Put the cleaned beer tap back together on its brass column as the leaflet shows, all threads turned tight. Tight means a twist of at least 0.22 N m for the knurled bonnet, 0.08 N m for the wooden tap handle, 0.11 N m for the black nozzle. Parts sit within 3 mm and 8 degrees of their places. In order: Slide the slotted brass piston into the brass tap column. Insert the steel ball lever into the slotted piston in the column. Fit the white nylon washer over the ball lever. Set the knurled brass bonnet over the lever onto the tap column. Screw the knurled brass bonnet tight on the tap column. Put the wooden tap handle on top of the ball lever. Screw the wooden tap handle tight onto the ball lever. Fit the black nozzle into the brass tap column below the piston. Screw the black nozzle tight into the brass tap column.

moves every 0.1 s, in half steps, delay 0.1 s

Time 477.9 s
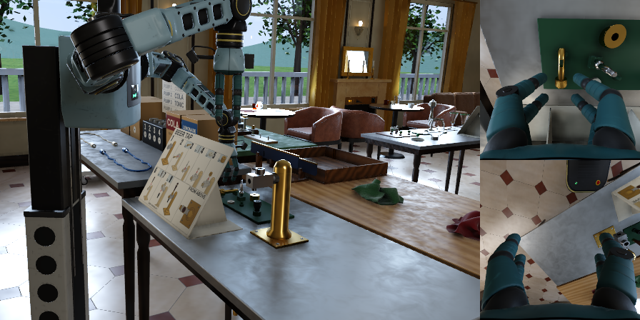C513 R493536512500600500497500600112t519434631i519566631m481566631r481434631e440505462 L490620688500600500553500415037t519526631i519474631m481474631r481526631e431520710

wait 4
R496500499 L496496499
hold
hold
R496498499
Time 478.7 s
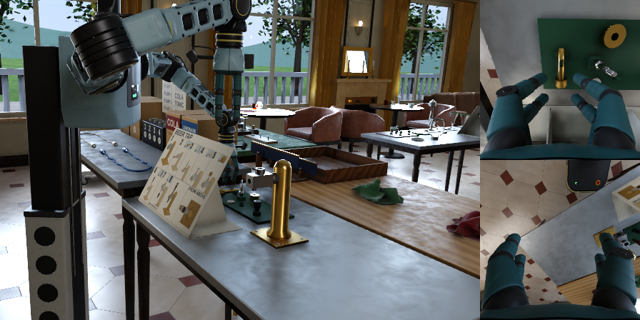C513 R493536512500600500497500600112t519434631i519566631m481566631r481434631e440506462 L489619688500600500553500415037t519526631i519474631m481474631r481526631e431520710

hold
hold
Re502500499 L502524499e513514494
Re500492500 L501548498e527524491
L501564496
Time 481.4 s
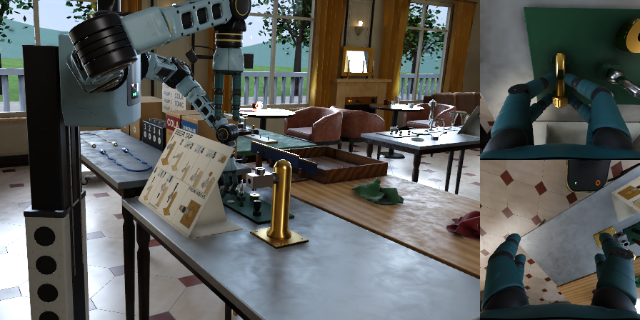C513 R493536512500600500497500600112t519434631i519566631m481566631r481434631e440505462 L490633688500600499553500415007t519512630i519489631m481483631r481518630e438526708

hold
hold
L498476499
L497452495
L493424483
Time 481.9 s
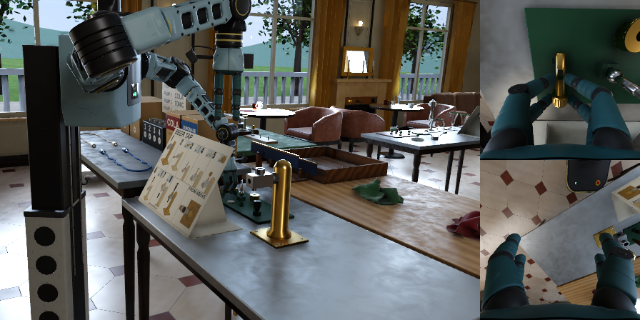C513 R493536512500600500497500600112t519434631i519566631m481566631r481434631e440505462 L490630687500600500553500415007t519512630i519489631m481483631r481518630e436525708

L489408466
L486390448
L485376429
L491372413
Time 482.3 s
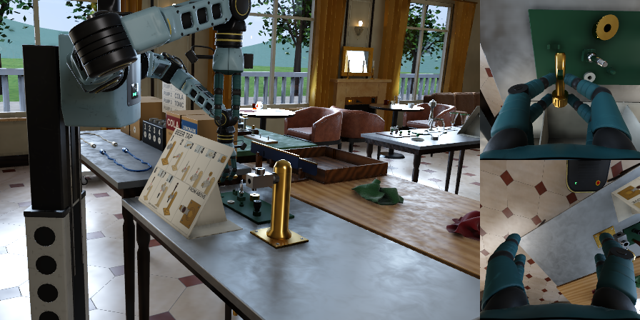C513 R493536512500600500497500600112t519434631i519566631m481566631r481434631e440505462 L488611679501600500553499415007t519512630i519489631m481483631r481518630e428521711

L501376398
L515390386
Re500500500 L526402375501500502500e582474474
L533412369e605470459
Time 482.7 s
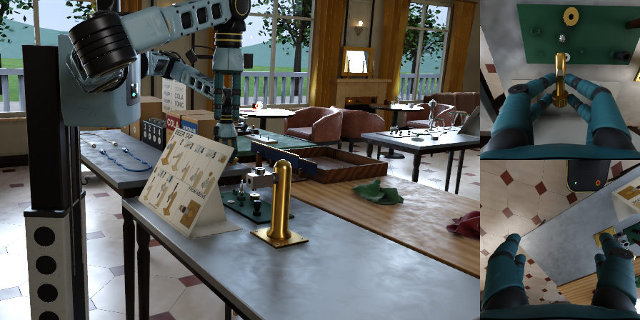C513 R493536512500600500497500600112t519434631i519566631m481566631r481434631e440505462 L490595663500600500553500415007t519512630i519489631m481483631r481518630e433518710

L538414363e613466449
L538416363e612464439
L537416362e612462424
L537418362
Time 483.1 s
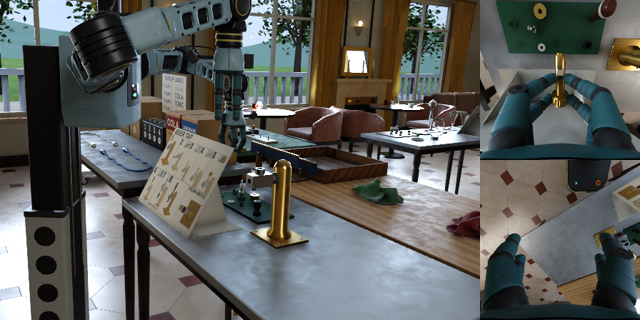C513 R493536512500600500497500600112t519434631i519566631m481566631r481434631e440505462 L497581641500600501553501415007t519512630i519489631m481483631r481518630e452512701

L537418362
L540418363
L540420363498502499500
L537432360
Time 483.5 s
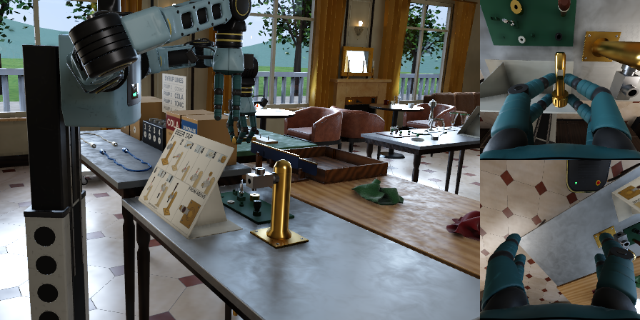C513 R493536512500600500497500600112t519434631i519566631m481566631r481434631e440505462 L504568618499600501553501415007t519512630i519489631m481483631r481518630e467506685

L533448354
L528478350e558488362
L523510349499500498500e548502356
L517546355e537518360
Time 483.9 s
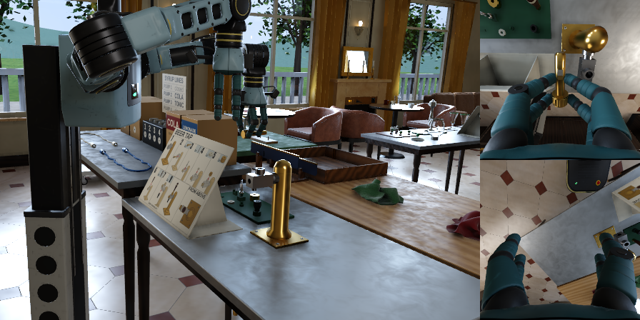C513 R493536512500600500497500600112t519434631i519566631m481566631r481434631e439505462 L510563594499600501552501415007t519512630i519489631m481483631r481518630e478504663

L509572365
L504586377
L501588390
L500574415
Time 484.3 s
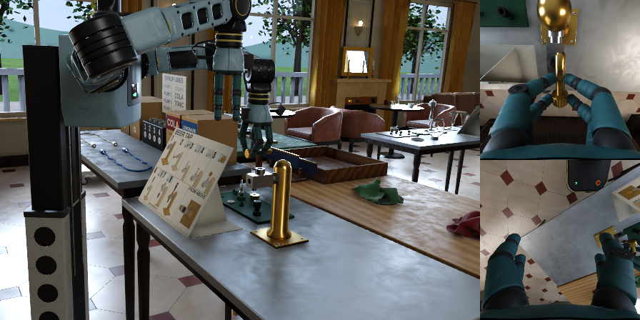C513 R493536512500600500497500600112t519434631i519566631m481566631r481434631e440504462 L512575572499600501552502415007t519512630i519489631m481483631r481518630e482510641

L498554440
L499532467
L500516485
L499506496
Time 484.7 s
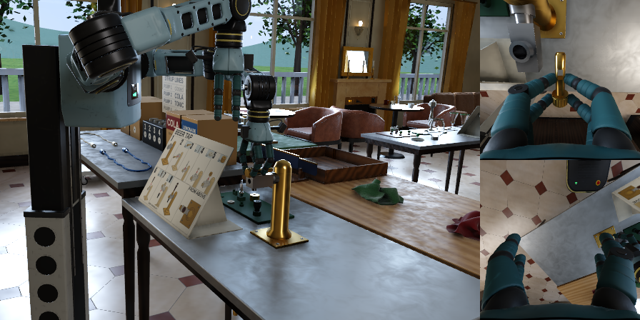C513 R493536512500600500497500600112t519434631i519566631m481566631r481434631e440504462 L512582564500600501552501415007t519512630i519489631m481483631r481518630e481514633

L498502501
hold
hold
hold
hold
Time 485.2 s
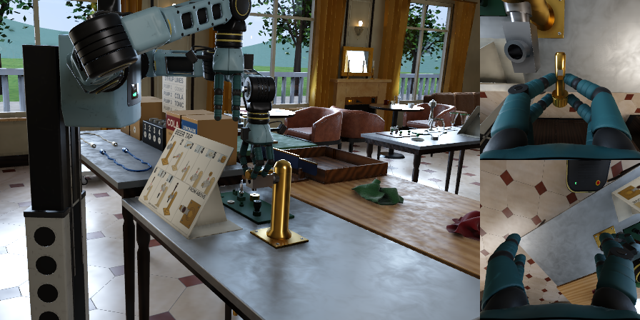C513 R493536512500600500497500600112t519434631i519566631m481566631r481434631e440504462 L512583563500600500552500415007t519512630i519489631m481483631r481518630e481515632

hold
L497498505
L498498507
Lt500479489i500535476
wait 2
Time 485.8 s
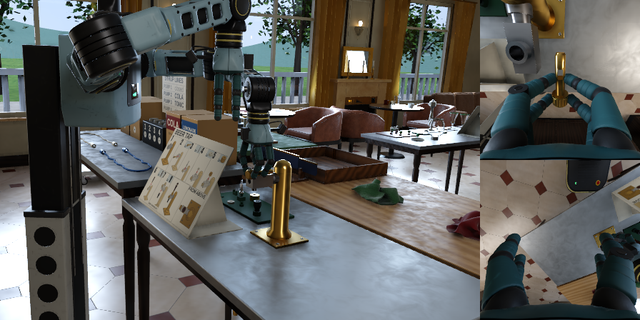C513 R493536512500600500497500600112t519434631i519566631m481566631r481434631e440504462 L512583564500600500552500415007t519512630i519489631m481483631r481518630e481515633

L471508500498502501500
L445518496
L425528498499502502500
L418530503
L424532518499500504500
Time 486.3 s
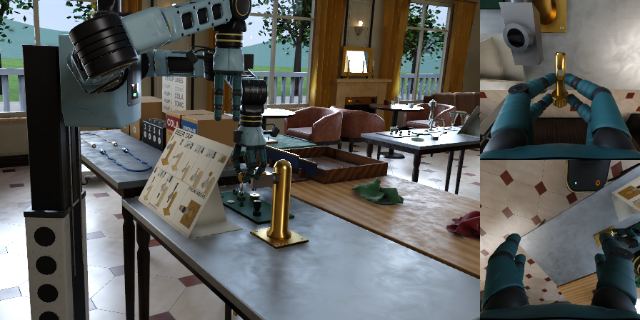C513 R493536512500600500497500600112t519434631i519566631m481566631r481434631e440504462 L504586563500600500551500414007t519512630i519489631m481483631r481518630e481515636

L439530533
L461524541499500502500
L480518543
L499510535
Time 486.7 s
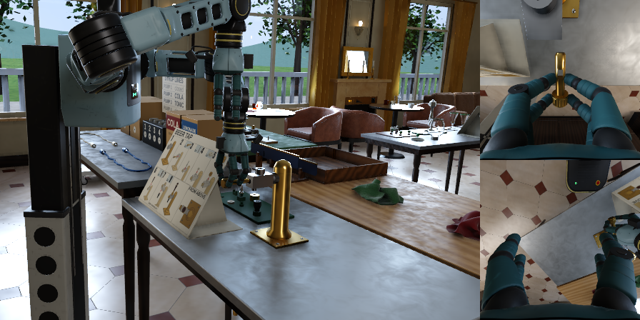C513 R493536512500600500497500600112t519434631i519566631m481566631r481434631e440504462 L495592568499600499551500414007t519512630i519489631m481483631r481518630e482516642

L514504527
L523500523
L526498520
L528498519
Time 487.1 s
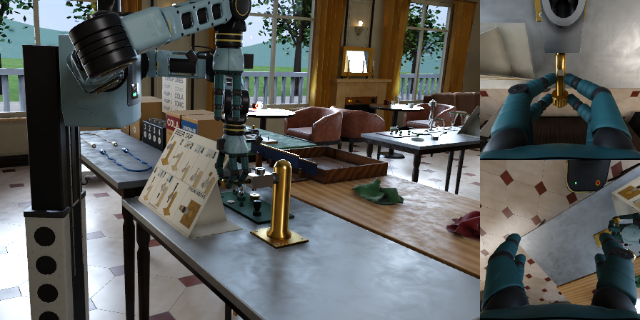C513 R493536512500600500497500600112t519434631i519566631m481566631r481434631e439505462 L497592572498600499551500414007t518512630i519489631m481483631r481518630e482517645

L526498520
L519498516
hold
hold
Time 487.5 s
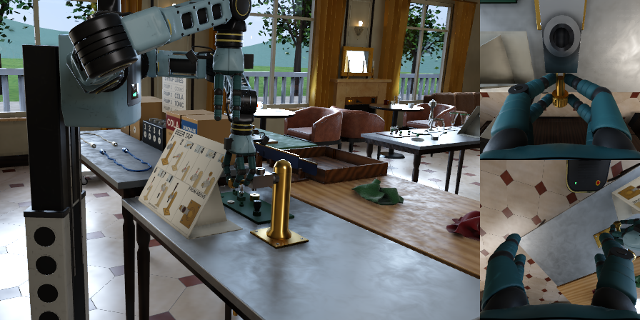C513 R493536512500600500497500600112t519434631i519566631m481566631r481434631e440504462 L501592574498600499551500414007t518512630i519489631m481483631r481518630e482517646

hold
hold
Lt500484493i500527484m500528486r500473487
Lt500494498i500510496m500510497r500490497
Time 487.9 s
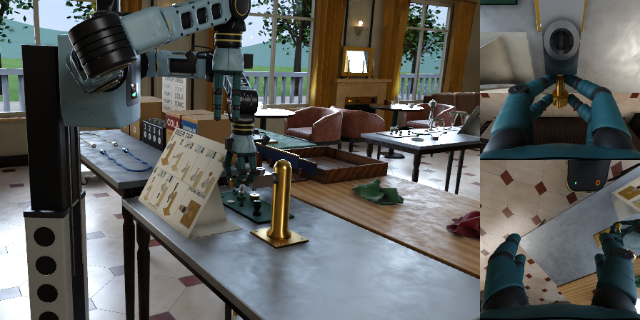C513 R493536512500600500497500600112t519434631i519566631m481566631r481434631e440504462 L502593574498600499551500414007t518512630i519489631m481483631r481518630e482517646

L495498503t500501500i500499500m500499500r500501500
Lt500503500i500497500m500497500r500503500
Lt500504500i500495500m500495500r500505500
Lt500509500i500488500m500493500r500508500
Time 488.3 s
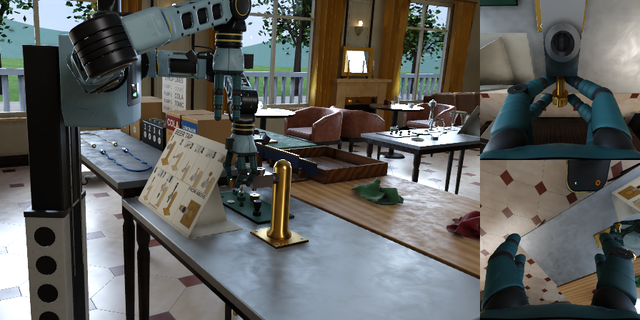C513 R493536512500600500497500600112t519434631i519566631m481566631r481434631e440504462 L502592575498600499551500414013t518515631i519487631m481480631r481521631e482517647

Lt500509500i500490500m500495500r500506500
Lt500506500i500493500m500499500r500501500
L496500499t500502500r500497500
L481500491499500498500r500497500
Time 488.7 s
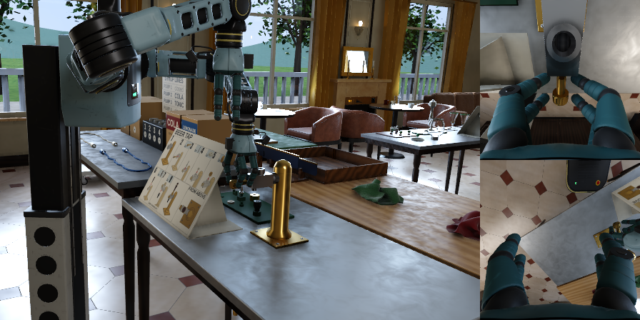C513 R493536512500600500497500600112t519434631i519566631m481566631r481434631e440504462 L502592575498600499551500414031t518524631i519477631m481475631r481526631e482517646

L464502481501500498500
L454502475
L456502477501500498500
L469502486
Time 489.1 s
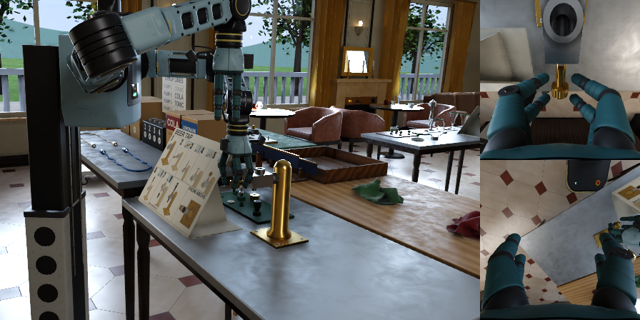C513 R493536512500600500497500600112t519434631i519566631m481566631r481434631e439505462 L497593572499600500551500414031t518524631i519476631m481476631r481524631e482517644

L479502493
hold
hold
hold
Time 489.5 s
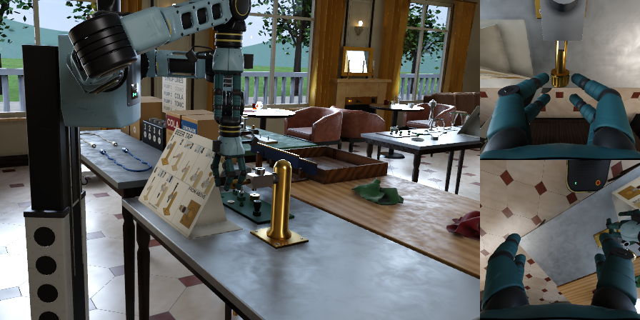C513 R493536512500600500497500600112t519434631i519566631m481566631r481434631e440504462 L494593570500600500551500414031t518524631i519476631m481476631r481524631e482517643

L498498501
hold
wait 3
L501500502t500496500i500505500m500505500r500496500
hold
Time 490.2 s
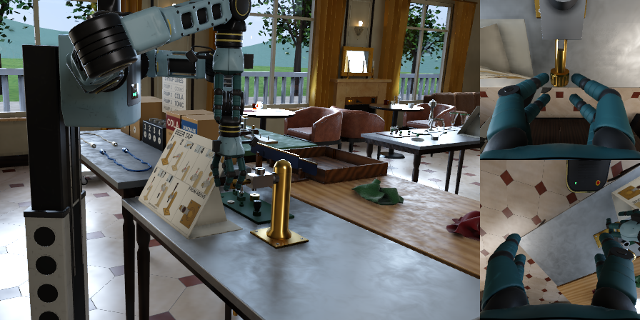C513 R493536512500600500497500600112t519434631i519566631m481566631r481434631e440504462 L494593570500600500551500414031t518524631i519477631m481476631r481523631e482517643

Lt500496500i500505500m500505500r500496500
Lt500496500i500502500m500505500r500496500
Lt500496501i500499500m500505500r500496501
Lt500501501m500505500r500496501
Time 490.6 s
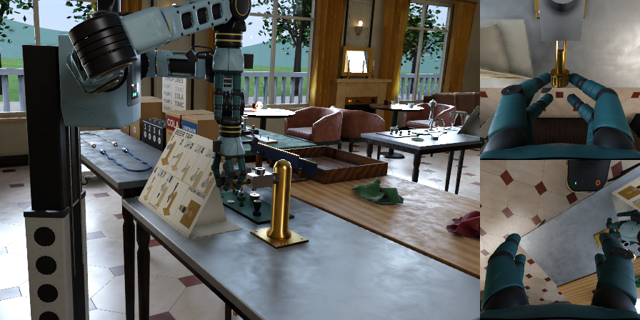C513 R493536512500600500497500600112t519434631i519566631m481566631r481434631e440504462 L494593570500600500551500414023t518519631i519480631m481483631r481519631e482517643

Lt500502500m500505500r500495500
Li500501500m500505500r500494500
Lm500505500r500494500
Lm500505500r500495500
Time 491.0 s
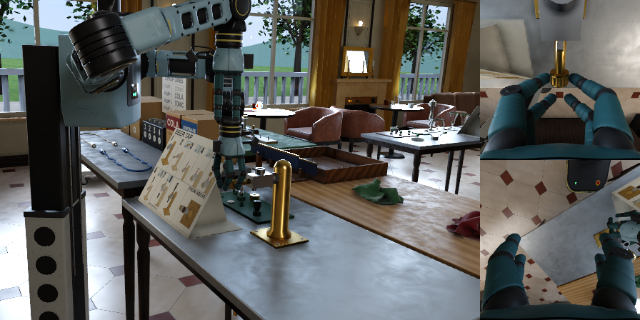C513 R493536512500600500497500600112t519434631i519566631m481566631r481434631e440504462 L494593570500600500551500414026t518521631i519479631m481488631r481513631e482517643

Lm500505500r500494500
Lm500505500r500494500
Lt500499500i500502500m500503500r500496500
Lt500491497i500514495m500512494r500489494
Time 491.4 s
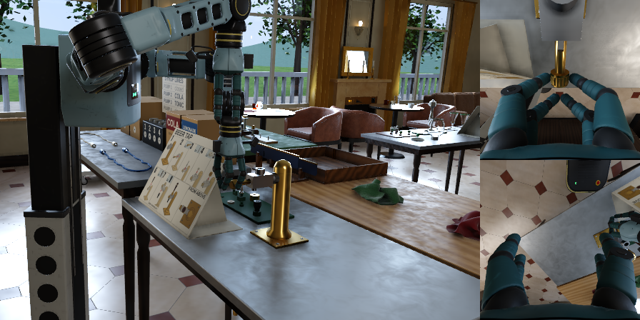C513 R493536512500600500497500600112t519434631i519566631m481566631r481434631e440504462 L494593570500600500551500414026t518521631i519479632m481493632r481507632e482517643

Lt500483493i500526489m500523486r500478486
Lt500478490i500533483m500530479r500471479
L499498502t500480491i500531484m500528480r500472481
L502496506t500481492m500528481
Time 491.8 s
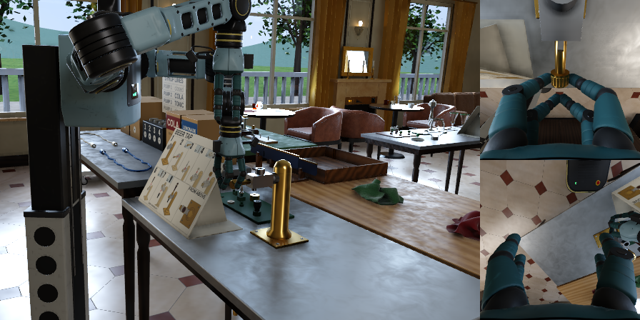C513 R493536512500600500497500600112t519434631i519566631m481566631r481434631e440504462 L494593570500600500551500414019t518517630i519482631m481495630r481505630e482517643

L506494509
L509494512
L511496511
L509496510
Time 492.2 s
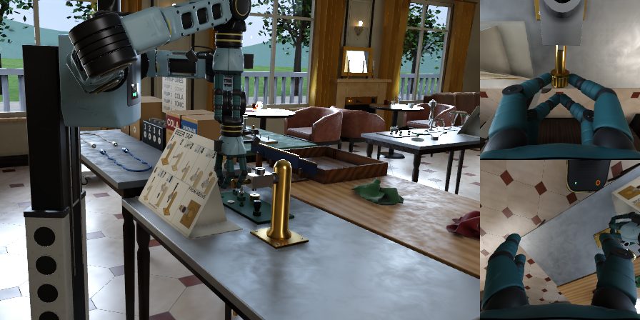C513 R493536512500600500497500600112t519434631i519566631m481566631r481434631e440504462 L496593571500600500551500414019t518517630i519482631m481495630r481505630e482517644

L506496507
L504494507
L506494509501500498500
L513496511
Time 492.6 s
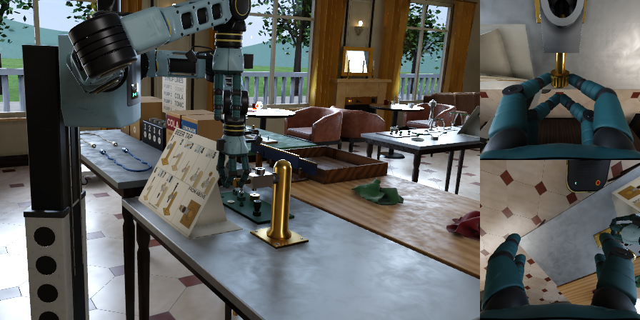C513 R493536512500600500497500600112t519434631i519566631m481566631r481434631e440504462 L497592571500600500551500414019t518517630i519482631m481495630r481505630e482516644

L519498516
L521498517
L521496517
L516496514
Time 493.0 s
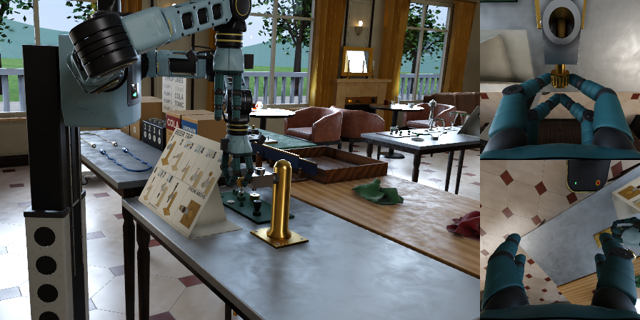C513 R493536512500600500497500600112t519434631i519566631m481566631r481434631e440504462 L500592573500600500551500414019t518517630i519482631m481495630r481505630e482516645

L512498513
L506498509
hold
hold
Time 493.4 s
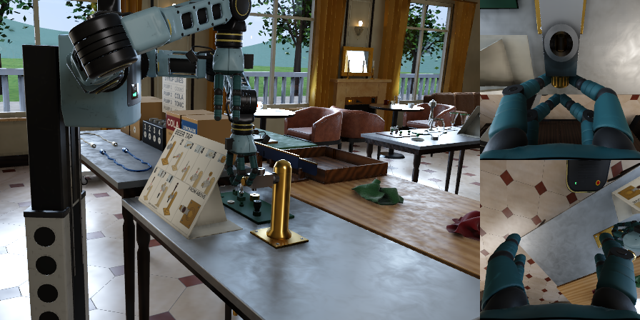C513 R493536512500600500497500600112t519434631i519566631m481566631r481434631e440504462 L502592575500600500551500414019t518518630i519482631m481495630r481505630e482517646

hold
hold
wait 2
L499498504t500490497i500517494m500515492r500485492
Lt499500500i500501500m500499500r500500501
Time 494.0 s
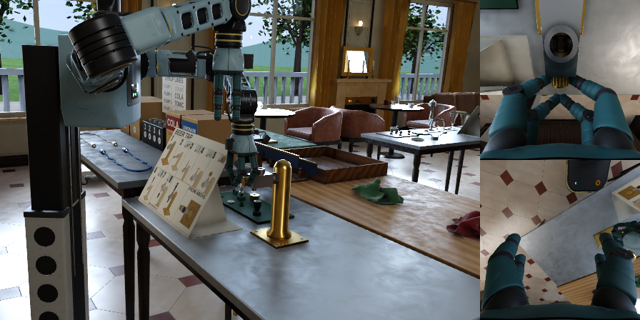C513 R493536512500600500497500600112t519434631i519566631m481566631r481434631e440504462 L502592575500600500551500414020t518518630i519482631m481495630r481506630e482517646

Lt500502500i500498500m500498500r500502500
Lt500504500i500496500m500496500r500504500
Lt501506500i500493500m500489500r500512500
Lt501507500i500495500m500486500r500514500
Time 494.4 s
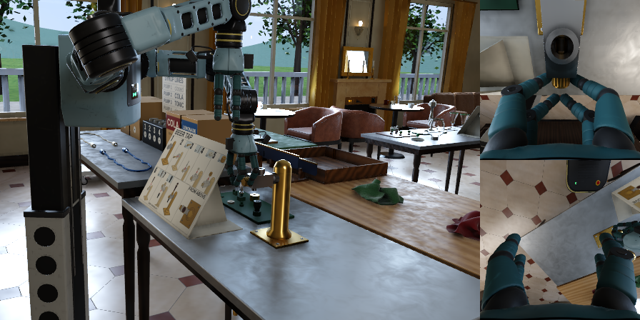C513 R493536512500600500497500600112t519434631i519566631m481566631r481434631e440504462 L503592575500600500551500414028t518523630i519478631m481490631r481510631e482516646

Lt501503500i500499500r500512500
Lt500498500m500492500
L499488502t500496500
L499468502r500502500
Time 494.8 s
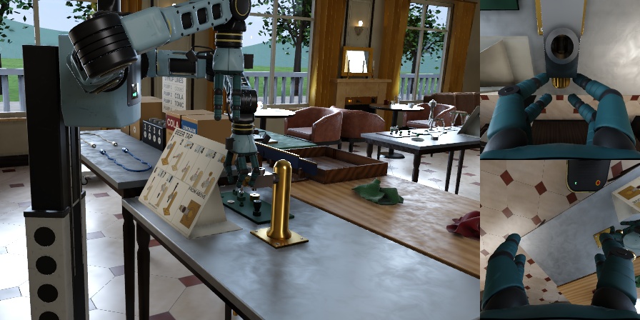C513 R493536512500600500497500600112t519434631i519566631m481566631r481434631e440505462 L503592575501600500551500414031t519524631i519477631m481478631r481521631e482516646

L505448509t500496500i500503500m500502500r500499500
L512438522t500497499i500508498m500508498r500492498
L528432544t500498500i500502500m500502500r500498500
L543426567t500495499i500510497m500509497r500491497
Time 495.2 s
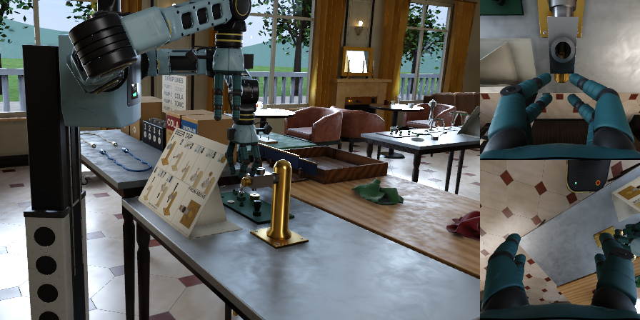C513 R493536512500600500497500600112t519434631i519566631m481566631r481434631e440505462 L505583578501600500551500414023t519520630i519482630m481482630r481518630e482512649

L554426591t500489497i500517494m500517494r500484494
L555434612t500500501i500502500m500502500r500498500
L541456628t500504502i500493503m500493503r500507503
L521488637i500488504m500488504e467492602
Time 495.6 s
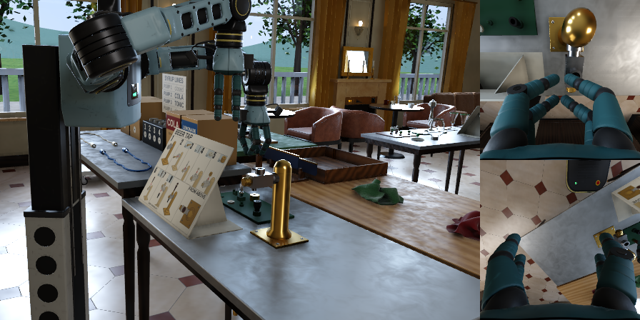C513 R493536512500600500497500600112t519434631i519566631m481566631r481434631e439505462 L513572594501600500551499414014t519517630i519488629m481488629r481512629e479507663

L497520642e458500607
L482546642502498501500
L471558638
L469564637r500501500
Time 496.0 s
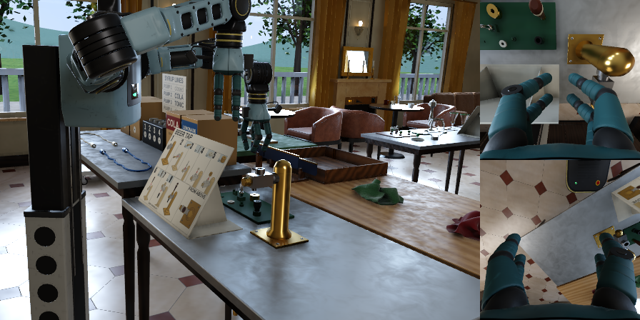C513 R493536512500600500497500600112t519434631i519566631m481566631r481434631e439505462 L512577617501600500552500414024t519520631i519480631m481480631r481519631e471508681

L466566636
L466568636
L466566634
L466566634
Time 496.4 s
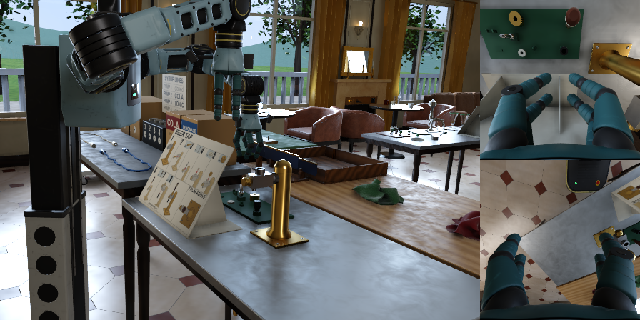C513 R493536512500600500497500600112t519434631i519566631m481566631r481434631e439505462 L507588639500600500552500414024t519520631i519480631m481480631r481520631e458514696

L466564636500498500500
L468564635
L471560632e427516543
L477554622e440510531
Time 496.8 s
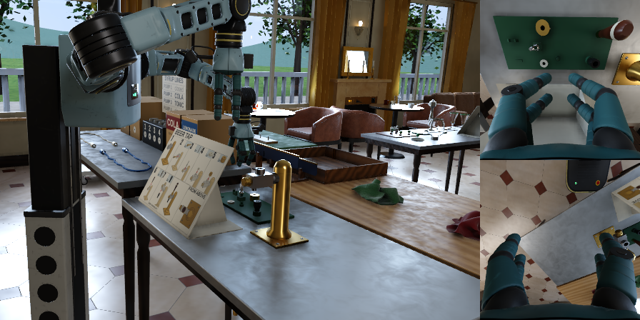C513 R493536512500600500497500600112t519434631i519566631m481566631r481434631e439505462 L502599661500600499552499415024t519520631i519480631m481480631r481520631e444518705

L484548595
L491546558
L495538526
L498526509
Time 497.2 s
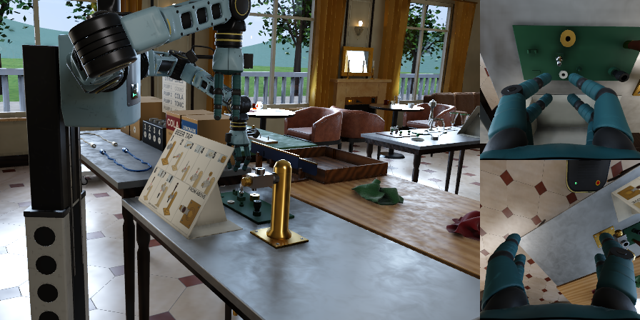C513 R493536512500600500497500600112t519434631i519566631m481566631r481434631e440505462 L500608674500600500553500415024t519520631i519480631m481480631r481520631e439519708

hold
hold
hold
hold
hold
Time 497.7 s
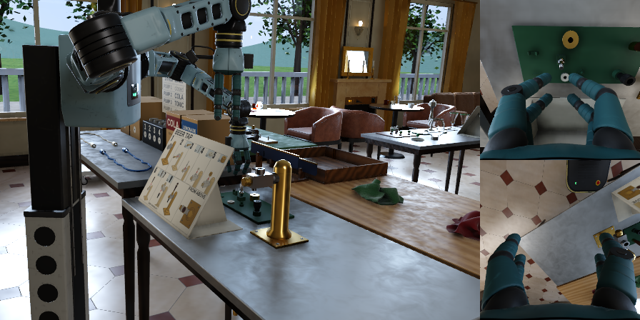C513 R493536512500600500497500600112t519434631i519566631m481566631r481434631e440505462 L500609674500600500553500415024t519520631i519480631m481480631r481520631e440520707

hold
hold
hold
L497500497
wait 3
L501520498
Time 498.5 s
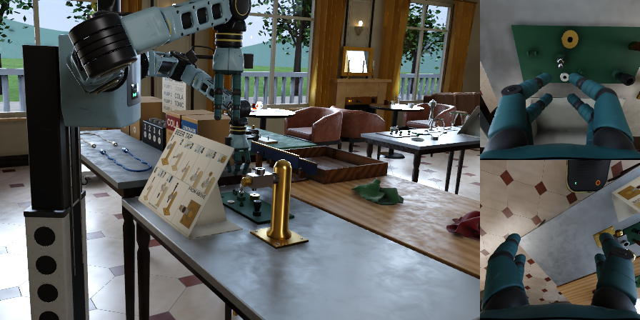C513 R493536512500600500497500600112t519434631i519566631m481566631r481434631e440505462 L500609673500600500553500415024t519520631i519480631m481480631r481520631e440520707

L506542498501502502500
L506554498
L504552499
L499542498
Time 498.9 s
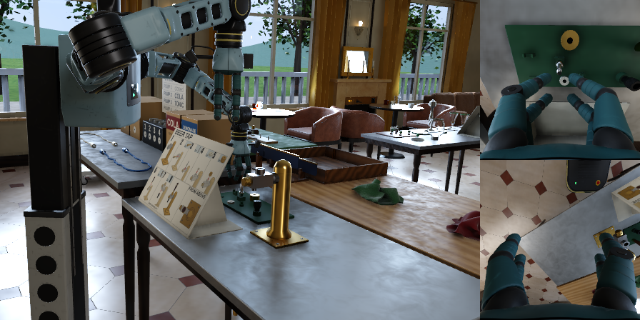C513 R493536512500600500497500600112t519434631i519566631m481566631r481434631e440505462 L501616673499600500552501415024t519520631i519480631m481480631r481520631e444522705

L498530499
L496516501
hold
hold
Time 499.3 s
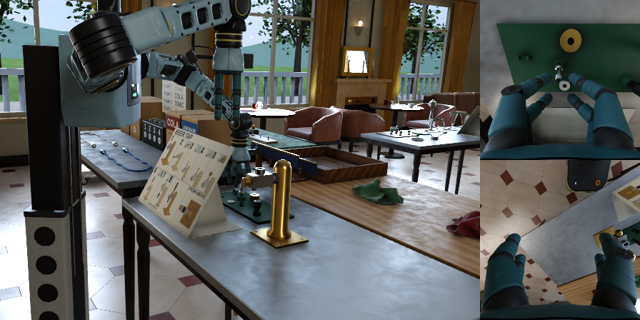C513 R493536512500600500497500600112t519434631i519566631m481566631r481434631e440505462 L501620673499600500552501415024t519520631i519480631m481480631r481520631e445523704

hold
Lt500495500i500505500m500505500r500494500
hold
Lt500494500i500506500m500505500
Lt500494500i500506500m500505500r500494500
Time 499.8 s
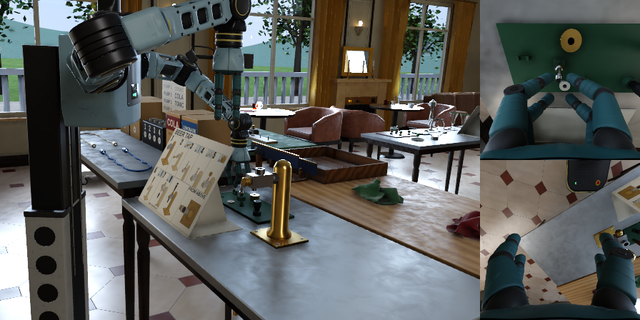C513 R493536512500600500497500600112t519434631i519566631m481566631r481434631e440505462 L501620673499600500552501414015t519515631i519484631m481484631r481515631e445523704

Lt500494500i500506500m500505500r500494500
Lt500494500i500506500m500505500r500494500
Lt500494500i500506500m500505500r500494500
Lt500499500i500501500m500505500r500494500
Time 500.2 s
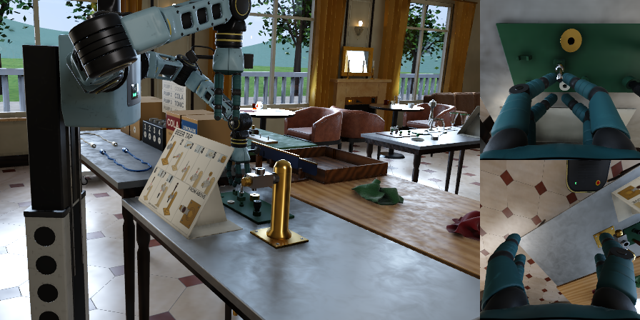C513 R493536512500600500497500600112t519434631i519566631m481566631r481434631e440505462 L501620673499600500552501414005t519509632i519489632m481490631r481509631e445523705

Lt500500499m500505500
Lt500497498i500504498m500501499r500499499
Lt500493497i500509496m500505497r500495497
Lt500491497i500512495m500508496r500492495
